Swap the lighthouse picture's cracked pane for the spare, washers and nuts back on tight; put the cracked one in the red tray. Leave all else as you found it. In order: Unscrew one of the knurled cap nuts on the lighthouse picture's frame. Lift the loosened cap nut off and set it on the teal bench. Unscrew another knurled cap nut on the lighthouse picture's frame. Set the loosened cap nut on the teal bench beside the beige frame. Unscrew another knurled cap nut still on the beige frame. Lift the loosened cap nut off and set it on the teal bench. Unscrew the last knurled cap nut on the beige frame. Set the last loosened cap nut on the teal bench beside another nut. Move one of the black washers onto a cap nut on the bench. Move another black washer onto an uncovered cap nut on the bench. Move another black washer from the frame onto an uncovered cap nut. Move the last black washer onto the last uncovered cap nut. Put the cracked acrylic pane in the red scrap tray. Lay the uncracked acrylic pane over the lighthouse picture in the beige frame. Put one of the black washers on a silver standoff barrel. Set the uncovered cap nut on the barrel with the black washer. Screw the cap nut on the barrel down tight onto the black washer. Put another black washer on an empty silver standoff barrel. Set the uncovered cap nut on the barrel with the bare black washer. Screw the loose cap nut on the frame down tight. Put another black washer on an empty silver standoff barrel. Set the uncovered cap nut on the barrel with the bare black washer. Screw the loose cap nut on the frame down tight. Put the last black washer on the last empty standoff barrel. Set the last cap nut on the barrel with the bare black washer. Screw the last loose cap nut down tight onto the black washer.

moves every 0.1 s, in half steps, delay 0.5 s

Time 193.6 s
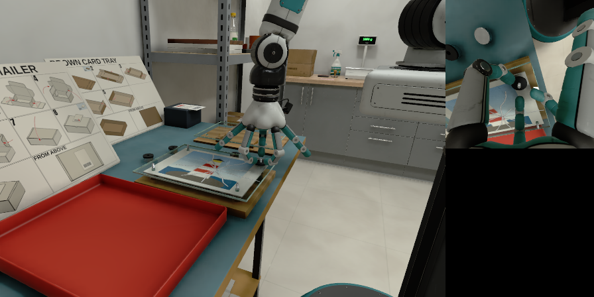C520 R525566411500600500484500401037t500474632i613463629m516522632r484521632l388463629e567409414

Rt500503501m498497501r502497501
Rt500498501m497496501r502496501
Rm501500500r503496500
Rt500500499m500499500r501500500
Rt500504498i499500500m499499499r501500499l501501501
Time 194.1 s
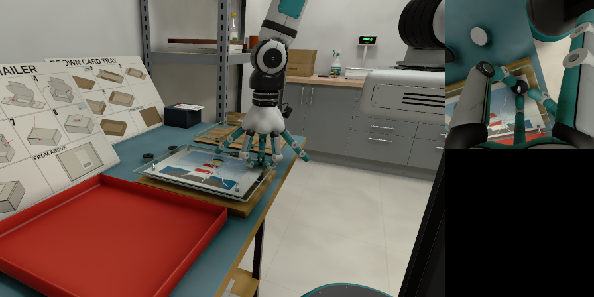C520 R525567411500600500483500402028t500478632i612464630m513518632r487518632l388463629e565411414

Rt500505498i498501502m498498499r501499499l504501503
R504500503i497501503l505502505
R504494503i498501502l506502505
R503484501500502500500r501498499l506502505
R503470501500508500500i498500501m498497498l502501501
